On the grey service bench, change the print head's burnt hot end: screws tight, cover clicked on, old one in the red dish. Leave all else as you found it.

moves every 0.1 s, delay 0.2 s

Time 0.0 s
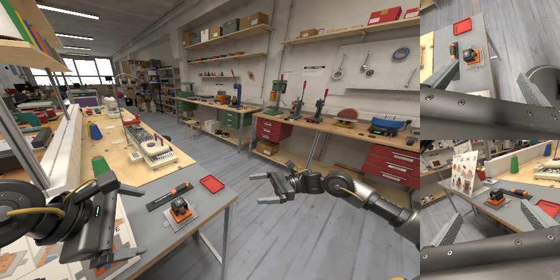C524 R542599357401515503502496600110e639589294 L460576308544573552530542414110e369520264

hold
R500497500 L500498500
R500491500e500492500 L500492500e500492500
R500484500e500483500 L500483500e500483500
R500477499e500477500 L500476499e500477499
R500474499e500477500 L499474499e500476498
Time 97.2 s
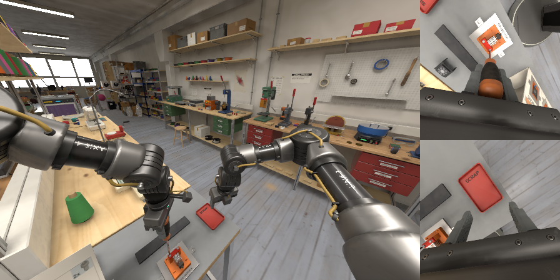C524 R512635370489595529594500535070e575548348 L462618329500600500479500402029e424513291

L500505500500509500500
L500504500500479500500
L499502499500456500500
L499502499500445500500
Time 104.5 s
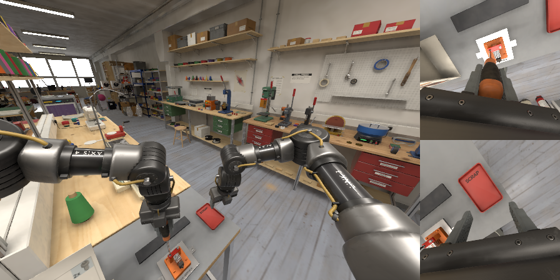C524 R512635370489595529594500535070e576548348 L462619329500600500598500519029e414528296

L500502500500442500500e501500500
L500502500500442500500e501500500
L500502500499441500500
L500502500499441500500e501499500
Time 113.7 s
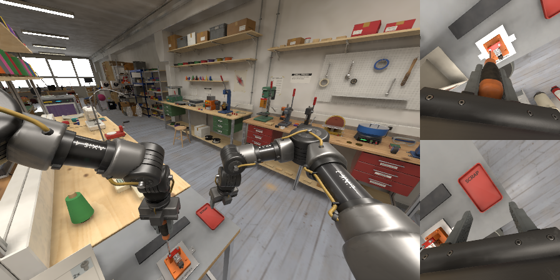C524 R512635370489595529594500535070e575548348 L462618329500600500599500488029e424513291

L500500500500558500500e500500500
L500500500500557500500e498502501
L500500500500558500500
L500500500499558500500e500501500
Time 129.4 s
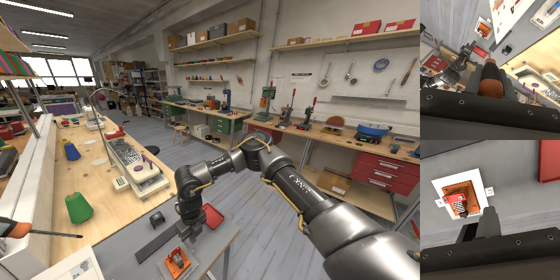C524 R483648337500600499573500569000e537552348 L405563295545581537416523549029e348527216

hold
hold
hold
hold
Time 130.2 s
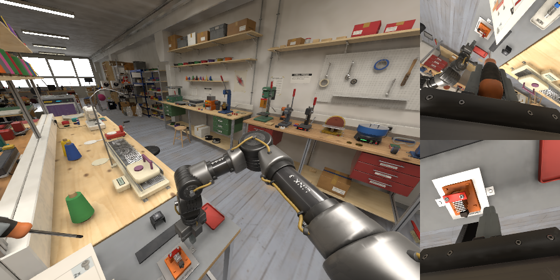C524 R483648338500600499573500569000e537552348 L405562295545581538416523549029e347528216

hold
hold
R514494516504506502540 L511507506507517509500
R528487532508511505540 L521515513513534518500
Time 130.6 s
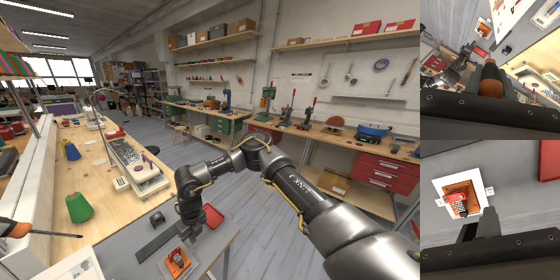C524 R483648337500600499573500569000e537552348 L405562295545581538416523549029e347528216

R536484541509514507540 L528519517515542523500
R537485541509514507540 L529518518515543523500e513483535
R536484540509514506540 L527517516515544522500e515483534
R534483539510513505540 L523517514515544520500e517485535
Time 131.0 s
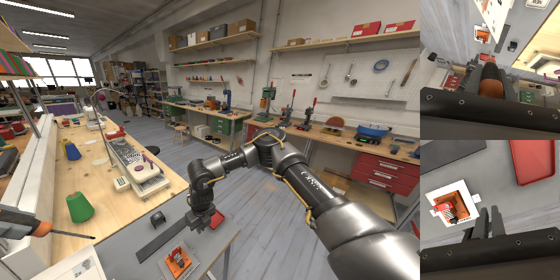C524 R492643348495600508581499559015e550549350 L412568299541585533439499580029e350524225

R533483538510513505526 L522518514514545519500e518487537
R531484536509513505500 L523518515513545519500e521488538
R521491524506508504500 L525518516512545518500e523489537
R509497509 L526517516511546517500
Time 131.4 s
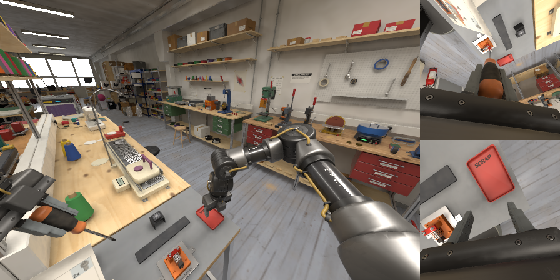C524 R507637364490597523591499542070e569546349 L422575306534590527503470595029e357518240

R501499501 L525518516510547517500
L523518515509547516500
L523518515508548515500e532492535
L524517515507548514500e534493532
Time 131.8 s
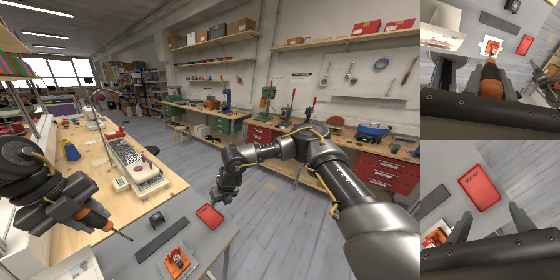C524 R512635370489595529594500535070e575545347 L432583312527594521568466565029e367514255

L526517515506548513500e536494531
L526517515505549513500
L525517515505550512500
L524518515504550511500
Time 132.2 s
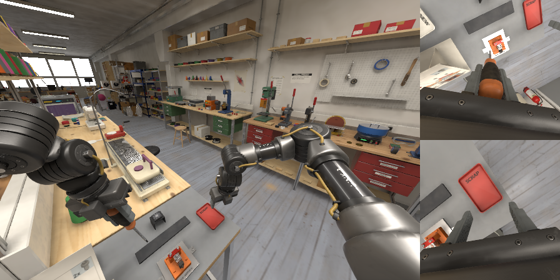C524 R512634370489595529594500535070e575545347 L443590319520597514598480502029e382511270

L524518515502550509500e543499525
L524518516501550509500
R501500500 L525517516501550508500
L525517515500550507500
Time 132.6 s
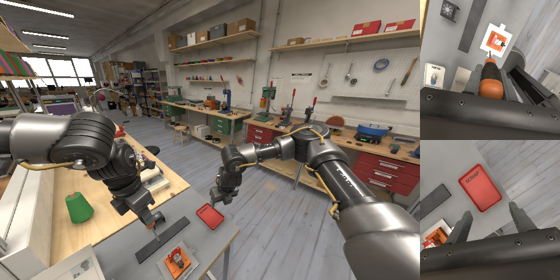C524 R512634370489595529594500535070e575545347 L452597324512599509582495443029e399510281

L525518515499550507500
L523520514498547506500
L515522509499532504500
L507522504500516502500
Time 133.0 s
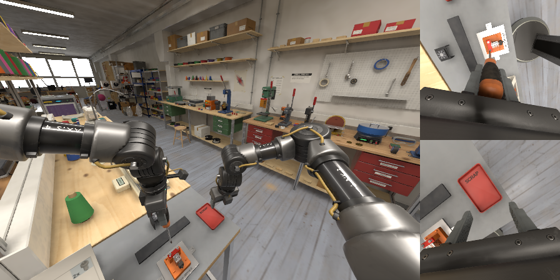C524 R512634370489595529594500535070e575545347 L464606331504600501515501401029e419512289

L501517501
L499511500
L499505500
hold
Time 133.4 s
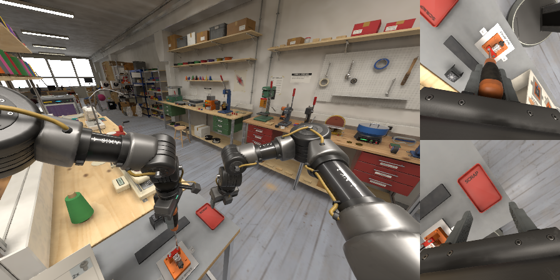C524 R512635370489595529594500535070e575545347 L468615334500600499484499401029e428516293

hold
hold
hold
hold
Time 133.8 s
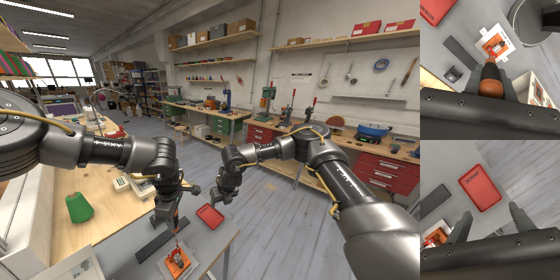C524 R512634370489595529594500535070e575545347 L468616334500600500485500401029e428517294

hold
hold
R501500500 L501499500
hold
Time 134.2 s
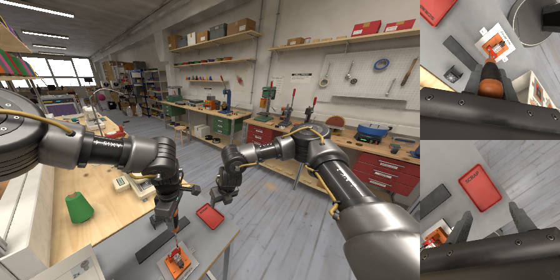C524 R512634370489595529594500535070e576545347 L468616334500600500485500401029e428517294

hold
hold
L499501501
L499503503
L499505502
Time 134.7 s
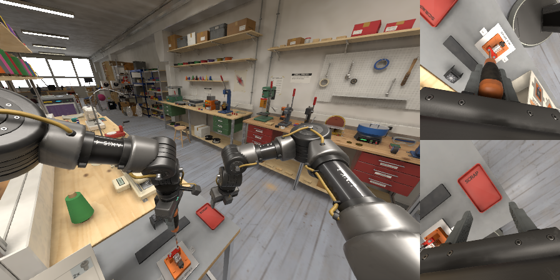C524 R512635370489595529594500535070e576545347 L468616334500600500485500401029e428517294

L500505501
L500506500
L500506500500497500500
L499504499500483500500e498504502
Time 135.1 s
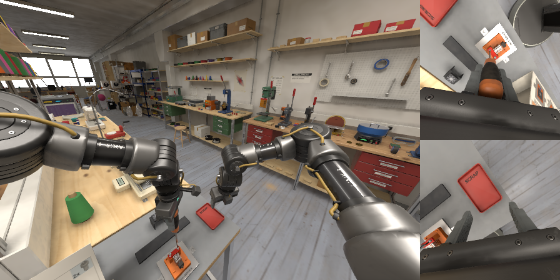C524 R512635370489595529594500535070e576545347 L468618335500600500485500401029e428518294

L500504499500467500500e495507503
L500504499500458500500e493510504
L500504500500456500500e492512504
L499503500500456499500e492512504
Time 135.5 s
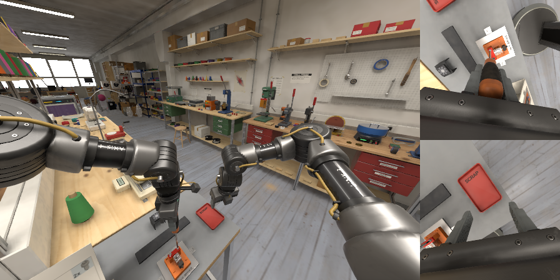C524 R512635370489595529594500535070e575546348 L468619335499600500516500401029e427520295

L500503500500456499500
L500504500500456500500
L500504500500458500500
L500503500500472500500
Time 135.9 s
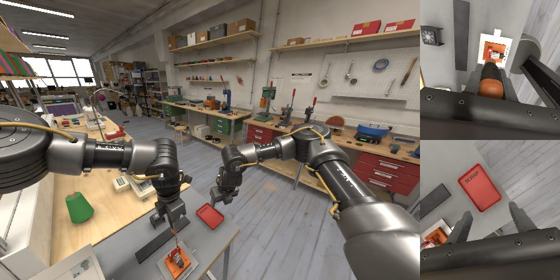C524 R512634370489595529594500535070e576545347 L468618335500600500570500429029e425523297

hold
hold
hold
L500502500500476499500
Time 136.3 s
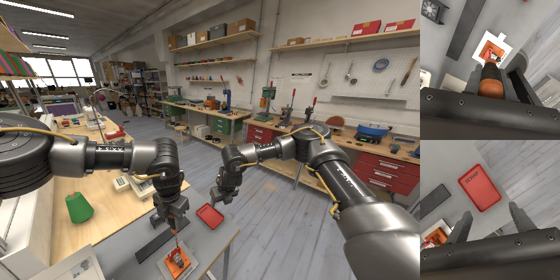C524 R512634370489595529594500535070e576545347 L468618335499600500589500454029e424526298

L500502500500457499500
L499502500499463500500
hold
hold
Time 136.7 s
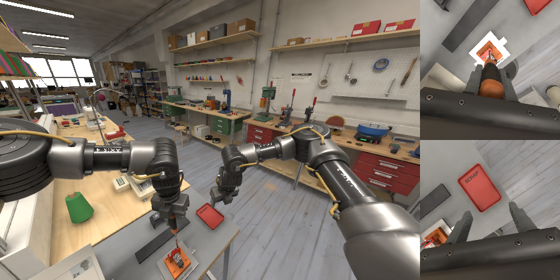C524 R512634370489595529594500535070e576545347 L468618335500600501599500485030e422528298

L500502499499494500500
hold
hold
L499502500499509499500
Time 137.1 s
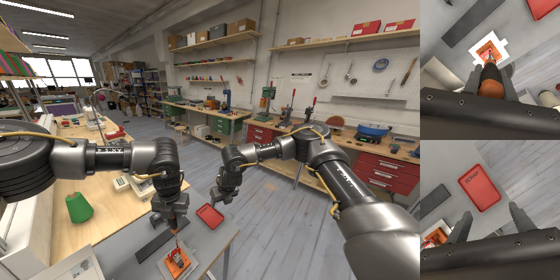C524 R512634370489595529594500535070e576545347 L468619335499600500599501489031e422529298

L499502500499524499500
L499502499500534500500
L500502499500534500500
L500502499500523500500
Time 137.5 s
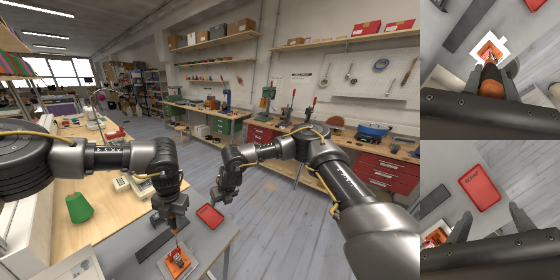C524 R512634370489595529594500535070e576545347 L468619335500600500595500469031e422529298

hold
L500502500
hold
hold
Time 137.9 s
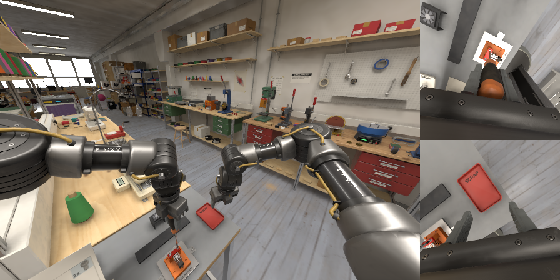C524 R512634370489595529594500535070e576545347 L468619335500600500584500445031e423526297

L500502500500523501500e507492498
L500502500500542501500
L500502500500534500500
L500502500
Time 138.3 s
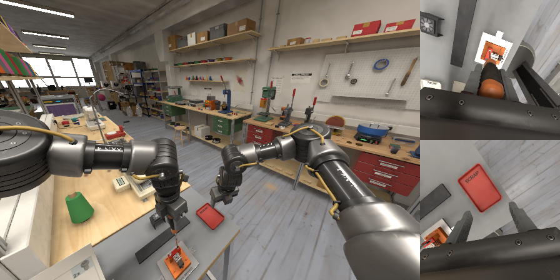C524 R512634370489595529594500535070e576545347 L468619335500600500571500429031e424526297

hold
hold
hold
L500502500500523500500
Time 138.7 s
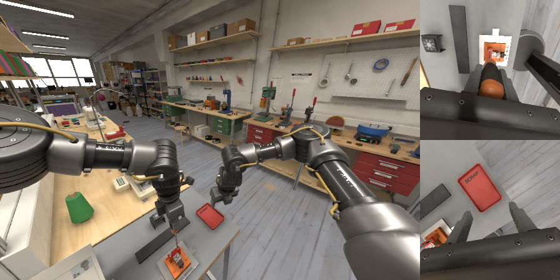C524 R512634370489595529594500535070e576545347 L468619335500600500555500417031e425523296

L500502500500546500500
L501502500500557500500
L501502500500555500500
L500502500500536500500
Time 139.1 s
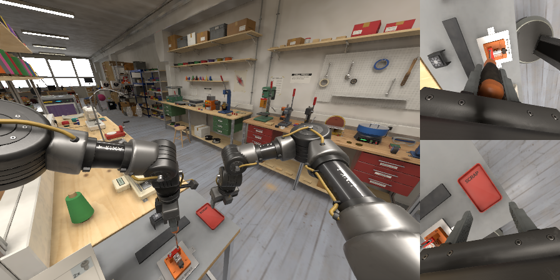C524 R512634370489595529594500535070e576545347 L468619335500600500518500402031e426522296

L500502500500514500500
hold
hold
L500502500500523500500e500501500
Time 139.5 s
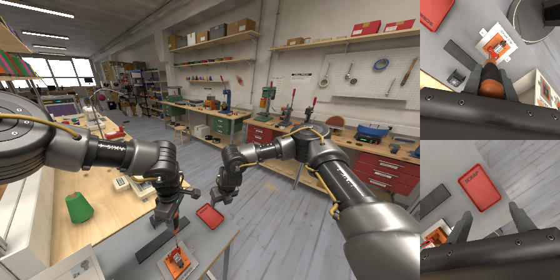C524 R512634370489595529594500535070e575545347 L468619335500600500476500403031e428518295

L500502499500546500500
L500502500500557500500
L500502500500553500500
L500502500500535500500
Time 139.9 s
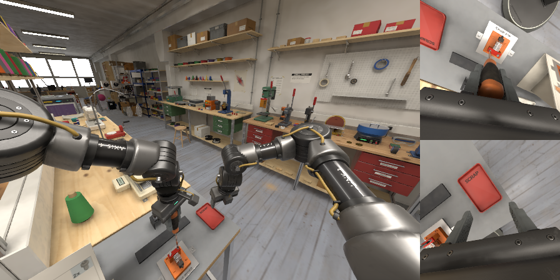C524 R512634370489595529594500535070e576545347 L468619335500600500439500420031e429518294

hold
hold
L500502500500501500500
hold
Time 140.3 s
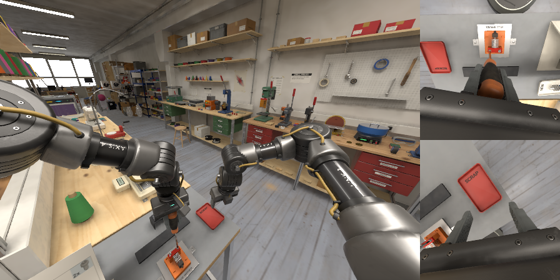C524 R512634370489595529594500535070e576545347 L468619335500600500413500451031e432515293

hold
L500502500500477500500
L501502500500455500500
L500502500500444500500
L500502500500442499500
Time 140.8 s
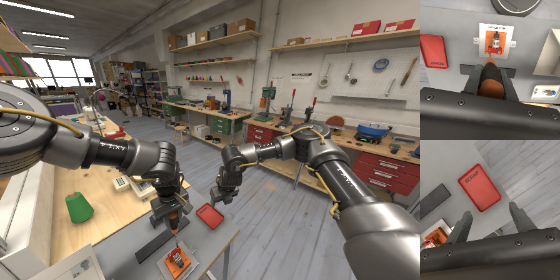C524 R512634370489595529594500535070e575545347 L468619335500600500419500442031e431515293

L500502500500442499500
L500502500500442500500
L500502500500443500500
L500502500500443499500
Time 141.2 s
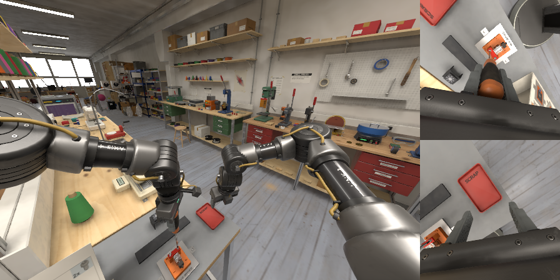C524 R512634370489595529594500535070e576545347 L468619335499600500496500400031e427521295

L500502500500442499500
L500502500500442499500
L500502500500443500500
L500502500500446500500
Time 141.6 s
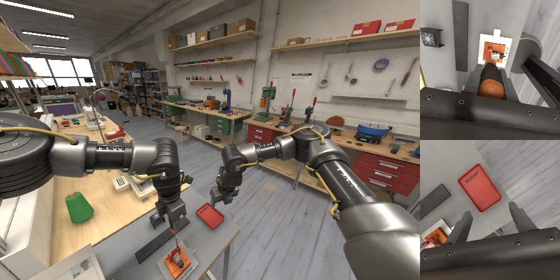C524 R512634370489595529594500535070e576545347 L468619335500600500571500429031e424526298

L500502500500465500500
L500502500500486500500
hold
hold
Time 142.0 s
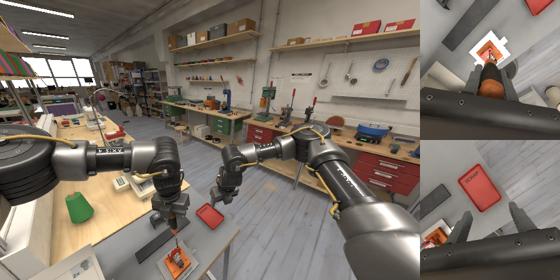C524 R512634370489595529594500535070e576545347 L468618335500600500598500482031e422531299

L500502500500492500500e502493498
L500502500500484500500
L500502500500487500500e501496499
hold
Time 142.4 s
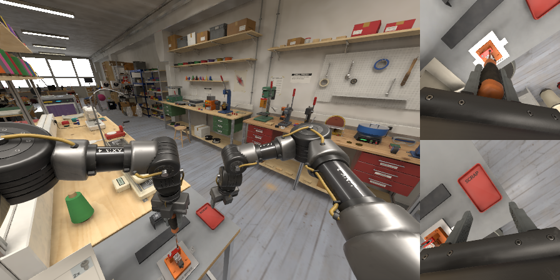C524 R512634370489595529594500535070e576545347 L468619335500600500600500491031e422531299

hold
hold
L500502500500481500500
L500502500500464500500e498506502
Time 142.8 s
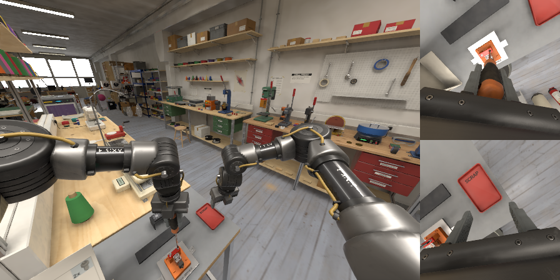C524 R512635370489595529594500535070e576545347 L468619335500600500600500499031e422529299

L499502500500471500500
hold
L500502500500498500500
L500502500
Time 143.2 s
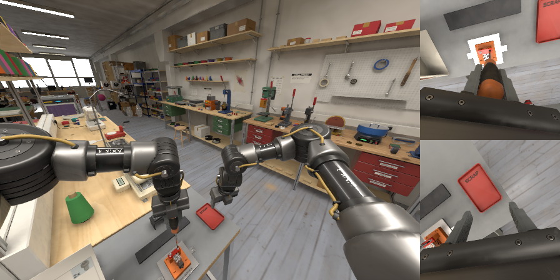C524 R512635370489595529594500535070e576546347 L468619335500600500595500532031e422531299

hold
L500502500500488500500e501498499
L499502500500466500500e501498499
L499502500500450500500e500500500
L500502500500443500500e500502501
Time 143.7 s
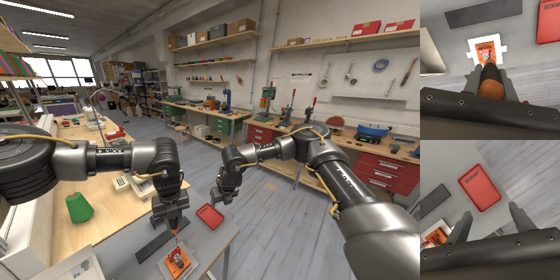C524 R512635370489595529594500535070e576546347 L468619335500600500594500534031e422531299

L500502500500455500500
L500502500500476500500
hold
hold
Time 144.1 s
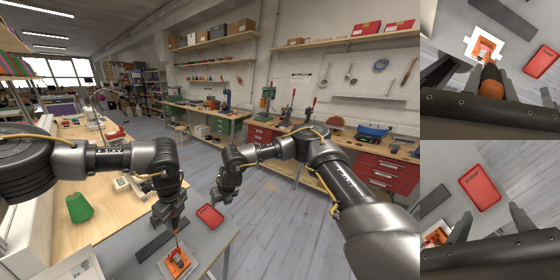C524 R512634370489595529594500535070e576545347 L468619335500600500546500589031e422531299

L500502500500479500500e502497499
L500502500500458500500e501499500
L500502499500448500500e501499500
L499502499500447500500e500502501
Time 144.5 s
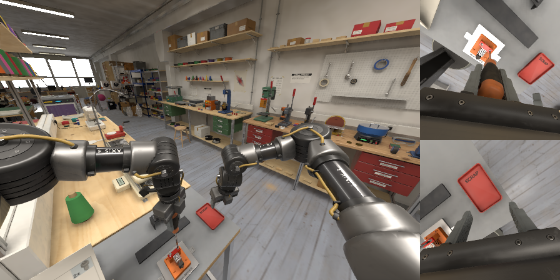C524 R512634370489595529594500535070e576545347 L468619335500600500530500595031e422530299

L499502499499447500500e501499500
L500502500499447500500
L500502500500446500500e501500500
L500502499500449500500
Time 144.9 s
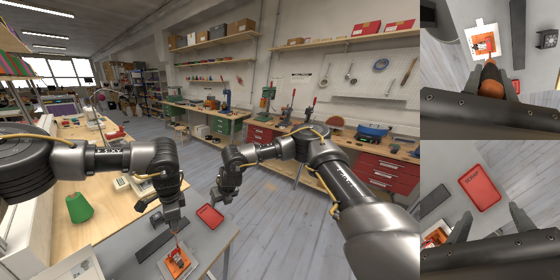C524 R512635370489595529594500535070e576545347 L468619335500600500457500590031e422530299

L500502499500468500500e499501500
L500502500500487500500
hold
hold
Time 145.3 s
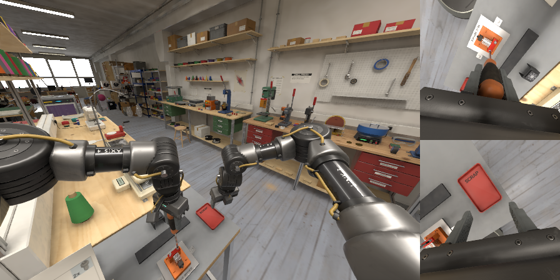C524 R512634370489595529594500535070e576545347 L468619335500600500411499546031e422531299

L500494500
L497485498500500499500
L485475490502500496500
L471471481505500494500
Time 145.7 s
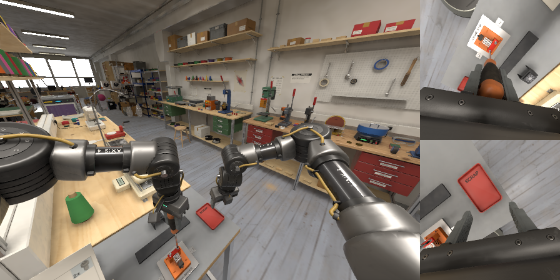C524 R512634370489595529594500535070e576545347 L468618335500600500410500544031e422530299

L462469475507500492500
R495500496499500499503 L460468474507500492500e435483464
R483503486497497498500 L461468475507500492500e439485459
R469506474495493497500 L463468476507500492500e442489455
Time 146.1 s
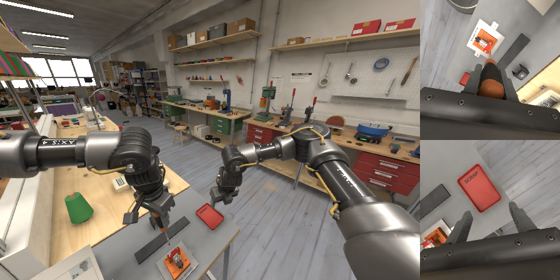C524 R512635370489595529594500535070e575545347 L460609330505600505410503544031e402524291

R461508467494490496500 L463468475506500491500e444493450
R458508465494490495500 L462468475506501491500
R459508464493490495500 L461468475507500492500
R460508465493490496500 L462468475507500492500
